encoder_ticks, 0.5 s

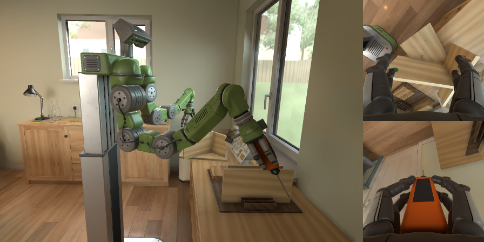R joints 25 4 72 61 51 -132 -45, 588 -412 1095, 52 -19 -83, 34 94 0, 30, tips 19 -23 145, 18 24 145, -18 26 146, -18 -25 146. L joints 56 20 61 36 77 -164 -116, 374 625 983, 3 -3 -100, 71 70 0, 126, tips 19 74 147, 18 -74 147, -18 -73 147, -18 75 147. Torso joints 686. Base. Camera 294 -1060 1362, 1 98 -20, 100 0 1
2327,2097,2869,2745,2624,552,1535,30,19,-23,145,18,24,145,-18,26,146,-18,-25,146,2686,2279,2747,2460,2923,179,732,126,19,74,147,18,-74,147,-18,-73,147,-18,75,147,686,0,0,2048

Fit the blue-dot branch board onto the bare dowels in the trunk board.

2322,2085,2884,2752,2629,540,1546,15,18,13,126,19,-26,110,-18,-24,118,-17,25,115,2694,2286,2735,2463,2923,181,723,126,19,74,146,18,-74,147,-18,-74,147,-18,74,147,686,65,-97,2048
